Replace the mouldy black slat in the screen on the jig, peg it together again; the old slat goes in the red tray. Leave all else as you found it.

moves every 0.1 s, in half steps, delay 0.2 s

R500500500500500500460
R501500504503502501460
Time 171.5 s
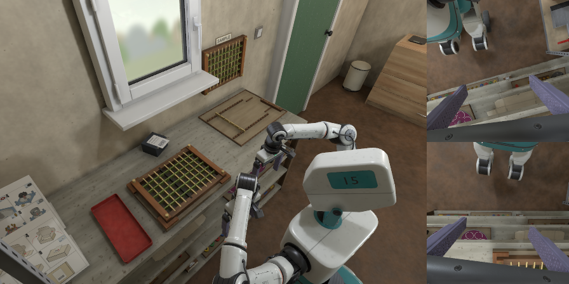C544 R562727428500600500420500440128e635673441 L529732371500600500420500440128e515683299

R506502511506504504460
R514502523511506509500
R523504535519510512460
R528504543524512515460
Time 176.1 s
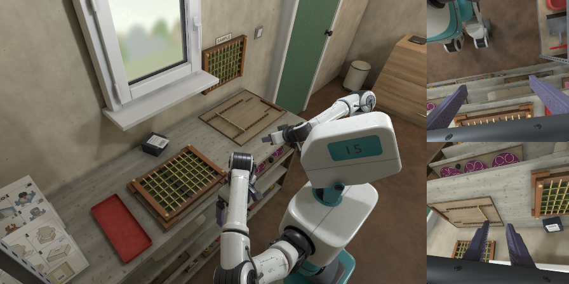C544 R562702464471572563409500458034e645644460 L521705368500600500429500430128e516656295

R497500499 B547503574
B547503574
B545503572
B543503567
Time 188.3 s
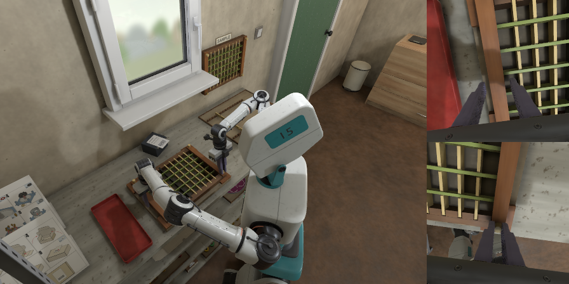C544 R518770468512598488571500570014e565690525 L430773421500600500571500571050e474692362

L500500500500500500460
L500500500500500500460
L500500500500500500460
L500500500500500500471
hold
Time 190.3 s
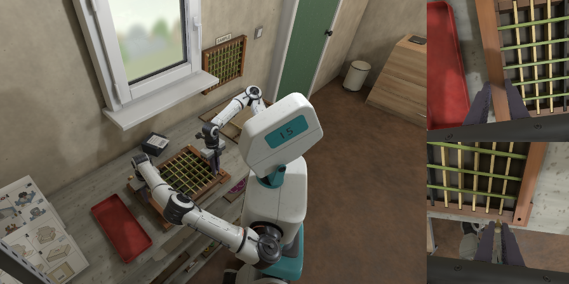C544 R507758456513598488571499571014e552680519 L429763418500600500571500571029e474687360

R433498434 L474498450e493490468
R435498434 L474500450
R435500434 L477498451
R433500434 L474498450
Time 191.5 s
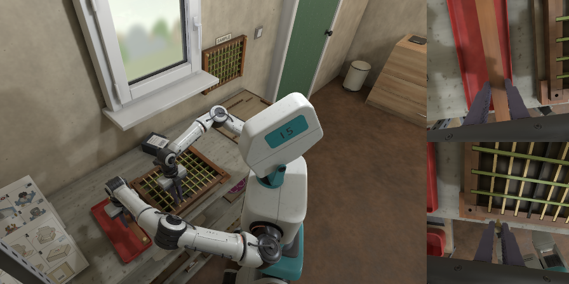C544 R463758412513598487571499571014e507680475 L412762386500600500571500571029e470685339

R459502461 L490500476
R473502476 L492500484
R485504486 L495500493
R494502494 L497498499
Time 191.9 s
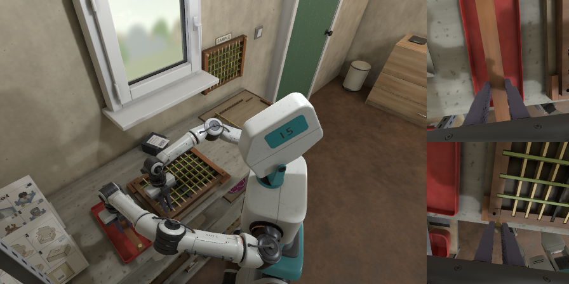C544 R452759402513598487571500571014e502685459 L409762379500600500571500571029e470686335

R497500499
hold
L500500500
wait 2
R501510502
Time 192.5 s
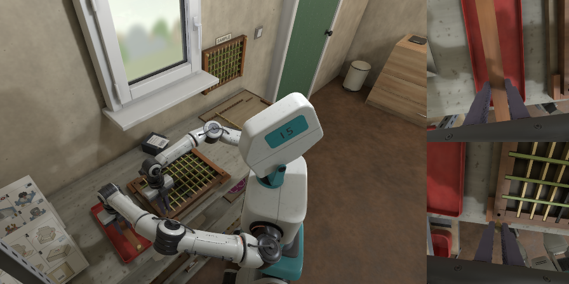C544 R451759400512598487571500570014e501686456 L409762379500600500571500571029e470686335

R501518502500498500500
R499522503
R498522501
R500518500
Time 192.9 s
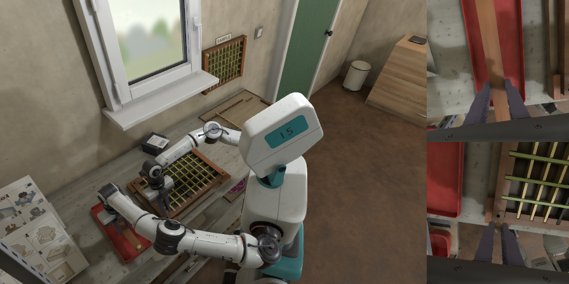C544 R451762401513598487570500571014e501687456 L409762379500600500571500571029e470686335

R500516500
R500514500
R500514500
R500516500
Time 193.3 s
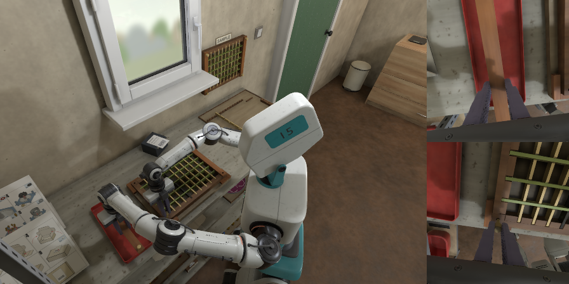C544 R451766401513598487570500571014e500690456 L409762379500600500571500571029e470686335

R500518500
R500520500
R500520500
R500514500
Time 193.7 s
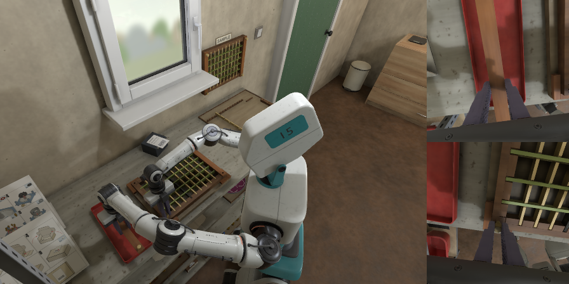C544 R451770401513598487570500571014e500691456 L409762379500600500571500571029e470686335

R500508500
hold
hold
hold
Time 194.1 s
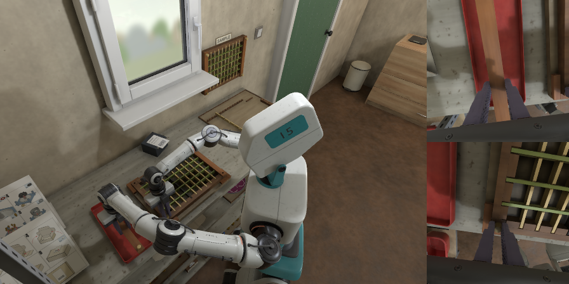C544 R451772401513598487570500571014e500693456 L409762379500600500571500571029e470686335

R500500500500500500516
hold
hold
hold
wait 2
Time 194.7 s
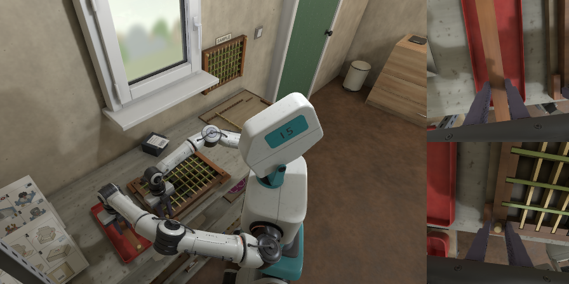C544 R451772401513598487570500571030e500693456 L409762379500600500571500571029e470686335

R500486500
R500462500
R499438504501500502504
R502422512503498501500
R506426536504494505500
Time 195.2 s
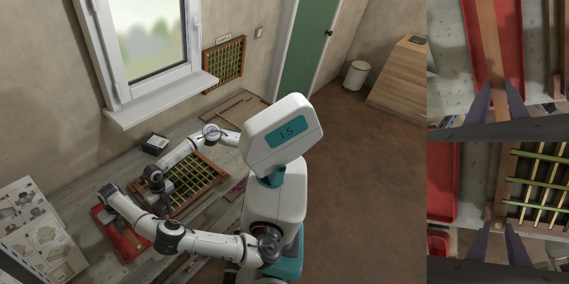C544 R451767401512598487570500571030e500691456 L409762379500600500571500571029e470686335

R512444572507490508500e525446555
R517466598512486511500
R516488609513482514500
R517498610512482515500
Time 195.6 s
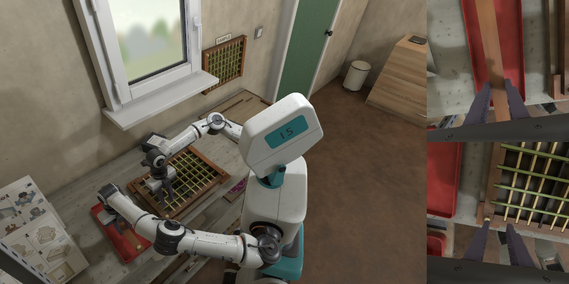C544 R452754409509599491567501574034e504680463 L409762379500600500571500571029e470686335

R518500612512482515500
R515500611512482515500
R515500611512482515500
R516500609512482515500
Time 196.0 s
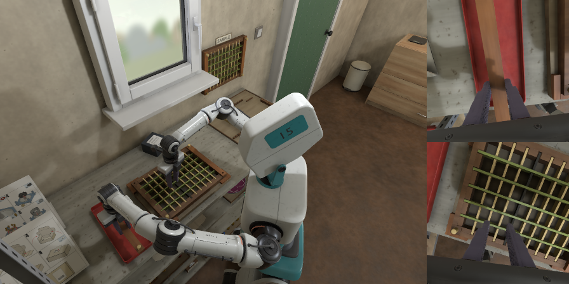C544 R456752437495600502555501584034e514674483 L409762379500600500571500571029e470686335

R517500610512482515500e567496572
R515498609510484518500e575500571
R516498609508484518500e579512570
R516500609508482516500e585522568
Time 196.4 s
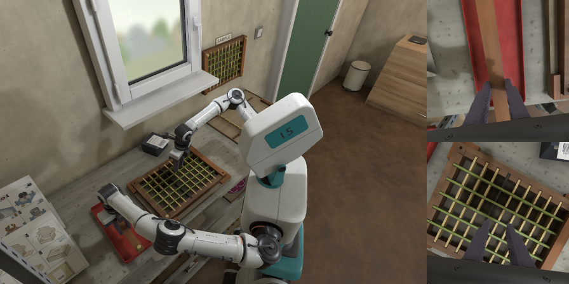C544 R459752462482598508543500590034e528672500 L409762379500600500571500571029e470686335

R514498607508482518500
R514498607507484519500
R516498607507484519500
R516500607507482519500
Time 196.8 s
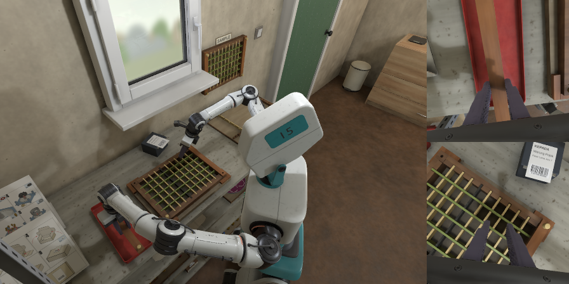C544 R463751486466594510530501595034e547677516 L409762379500600500571500571029e470686335

R515502605504482518500
R513512593503486516500
R510532573505490513500
R508538546503492508500
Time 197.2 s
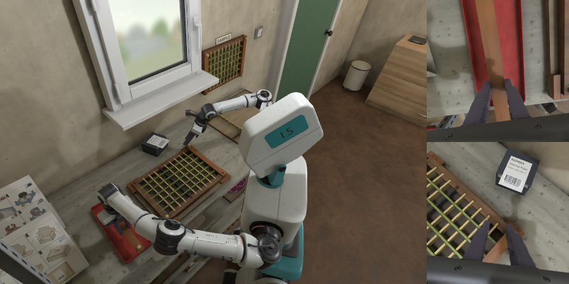C544 R466752509452588507517501599034e568690525 L409762379500600500571500571029e470686335

R503532520501496504500
R499520504
R500508500
hold
